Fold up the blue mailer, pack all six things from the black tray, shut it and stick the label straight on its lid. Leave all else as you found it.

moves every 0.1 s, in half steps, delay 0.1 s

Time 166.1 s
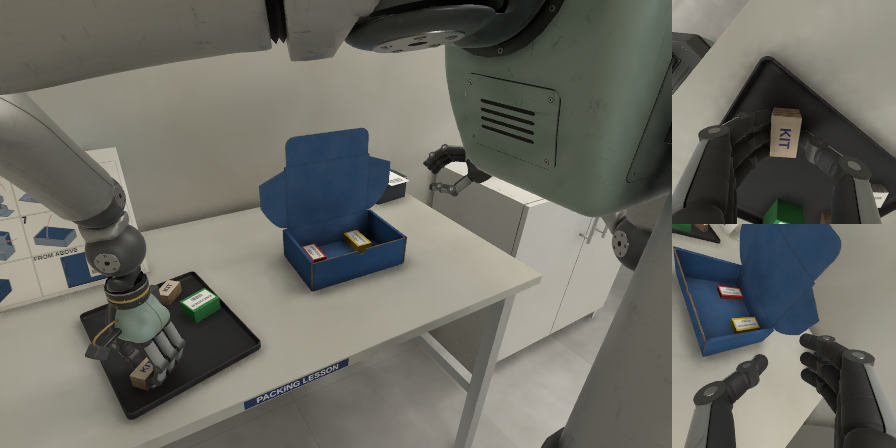C527 R563591483421547539502438578036t500472645i523526647m500526647r477527646e625578385 L425636375500600500404500528028t500524645i523479647m500479647r477479647e428506326

Lt500496498i500502499m500502499r500503499
Lt500490497i500503499m500503499r500504499
Lt500485495i500504498m500504498r500505498
Li500505498m500505498
Li500507498m500507498r500507498
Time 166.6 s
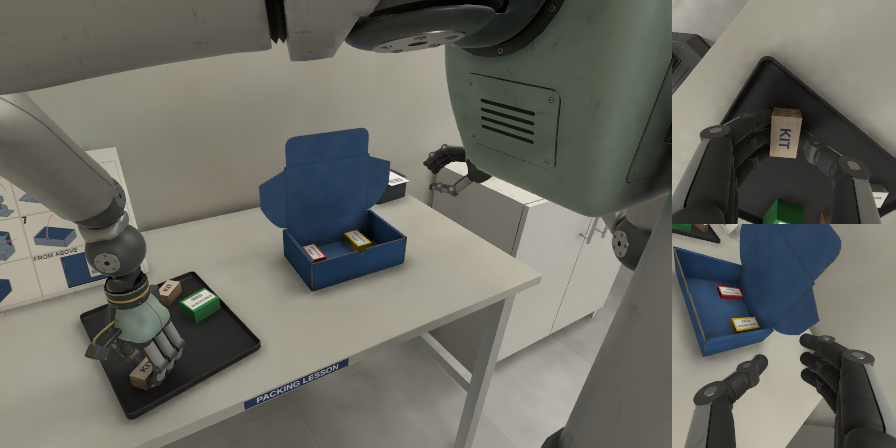C527 R563591483421547539502438578036t500472645i523526647m500526647r477527646e625578385 L425636375500600500404500528025t500522644i523479646m500479646r477480647e428506326

hold
hold
L503460500
L504424504
L514422520500496500500
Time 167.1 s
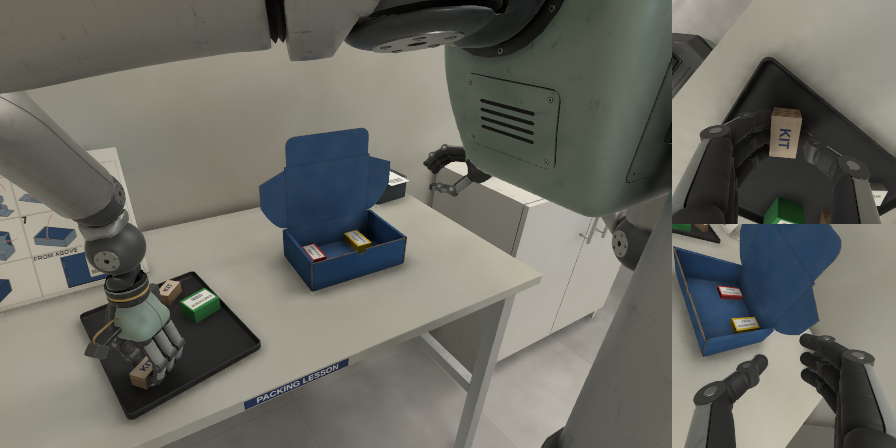C527 R563591483421547539502438578036t500472645i523526647m500526647r477527646e625578385 L425633375500600500404500528025t500522644i523480646m500479646r477480647e428504325

L529438542500490500500
L543460573500482500500
L553476597499478499500
L560482607499476499500e501510602
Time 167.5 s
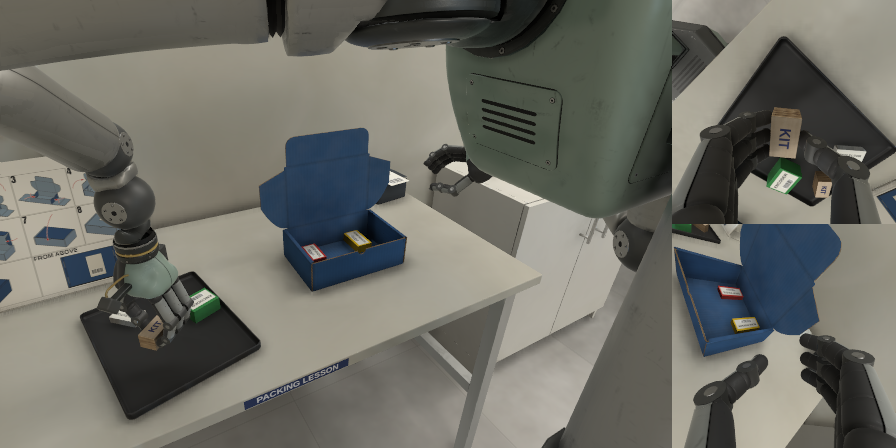C527 R564591482421547539502438578036t500472645i523526647m500526647r477527646e625578385 L432619387500600501402500518025t500522644i523480646m500479646r477480647e428502331

L560484604499476501500e506506602
L563482604499476501500e513508606
L563482601500476500500e520510605
L561482603500476500500
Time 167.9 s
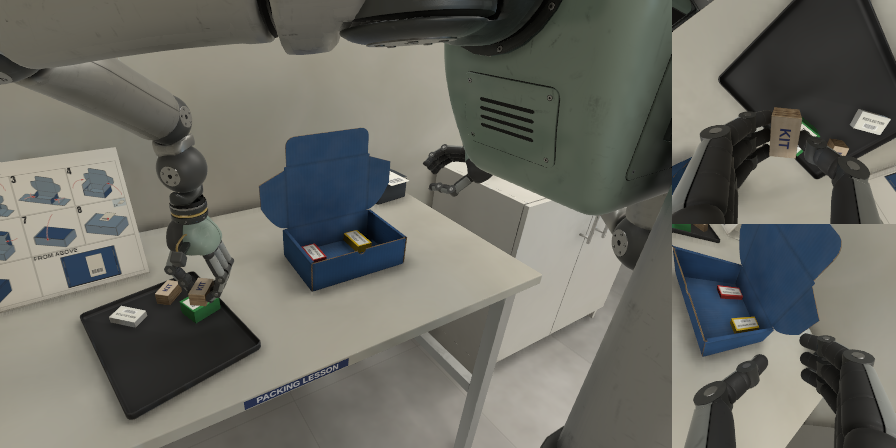C527 R563591483421547539502438578036t500472645i523526647m500526647r477527646e625578385 L445616411500600500400500500025t500522644i523480646m500479646r477480647e430503354

L561484600500476500500
L567486597501478501500
L574490596501478501500
L578492589500480500500
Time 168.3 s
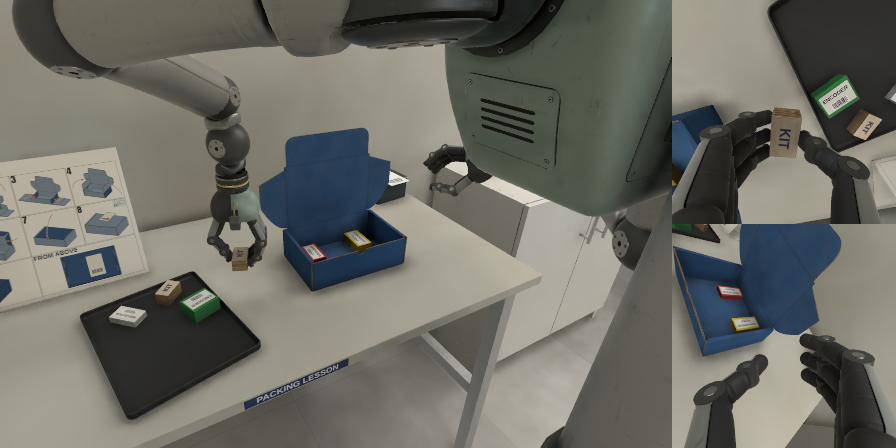C527 R564591483421547539502438578036t500472645i523526647m500526647r477527646e625578385 L459613433500600500402500482025t500522644i523480646m500479646r477480647e439506375

L582494582500484500500e561510589
L591496582503484500500e568512587
L591496579501484501500e575514580
L591498576500484500500e584512577
